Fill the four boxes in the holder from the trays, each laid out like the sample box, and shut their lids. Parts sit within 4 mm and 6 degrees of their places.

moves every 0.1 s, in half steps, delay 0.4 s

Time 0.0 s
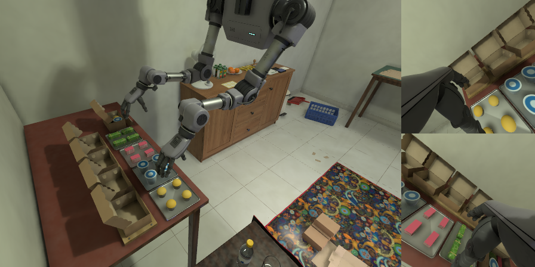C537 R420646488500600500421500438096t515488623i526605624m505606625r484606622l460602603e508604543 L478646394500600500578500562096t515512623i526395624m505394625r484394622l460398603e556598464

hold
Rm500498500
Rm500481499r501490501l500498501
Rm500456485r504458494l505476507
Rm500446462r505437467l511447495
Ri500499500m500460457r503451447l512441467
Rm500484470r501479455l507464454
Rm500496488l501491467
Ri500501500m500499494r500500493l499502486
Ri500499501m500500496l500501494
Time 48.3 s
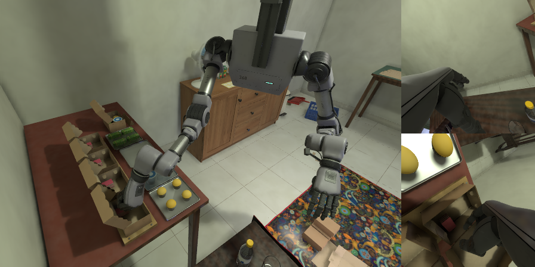C537 R433671367420559507536558427011t515528625i522564625m505543574r489540566l473538560e503621446 L610658362492598484542518589096t515512623i526395624m505394625r484394622l460398603e666641456

R498490561481562489500i500503500
R486494565483562488500
R473496571482564487500
R464496573480564488500
R459500577481564489500
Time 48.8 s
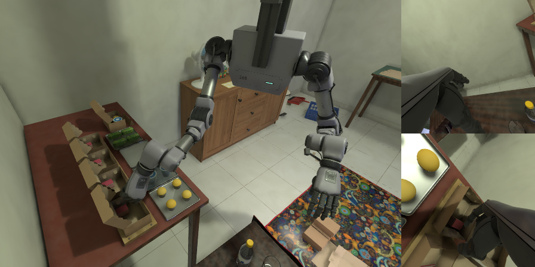C537 R438669377431567528510547412024t515520625i523574625m505543574r489540566l473538560e507627451 L610658362492598484542518589096t515512623i526395624m505394625r484394622l460398603e666641456

R459500577483562488500
R458500578482562487500
R458500575482562487500
R458500578483562488500
R458500578482562491500
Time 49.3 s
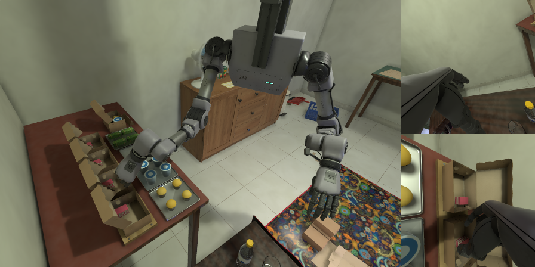C537 R431668397462580546462532413025t515519625i523574625m505543574r489540566l473538560e502633460 L610658362492598484542518589096t515512623i526395624m505394625r484394622l460398603e666641456

R457500581482562497500
R458502582484564503500
R460502581486564511500
R463502579488562517500
R463502581489564519500
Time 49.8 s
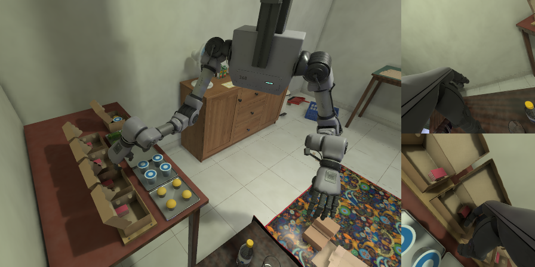C537 R421669418497590543422525442025t515519625i523574625m505543574r489540566l473538560e490636472 L610658362492598484542518589096t515512623i526395624m505394625r484394622l460398603e667641456

R464502580491562520500
R463500581491564520500
R464500580491562520500
R463502579491562520500
R464502580492564522500
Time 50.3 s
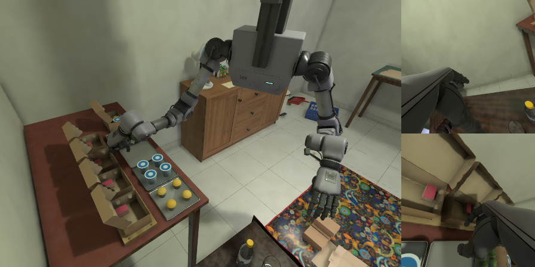C537 R411669439507595529401510493025t515519625i523574625m505543574r489540566l473538560e483639487 L610658362492598484542518589096t515512623i526395624m505394625r484394622l460398603e667641456

R464502580491564520500
R464504580491562520500
R464512580491562520500
R468522575491560520500
R473540563493550516500
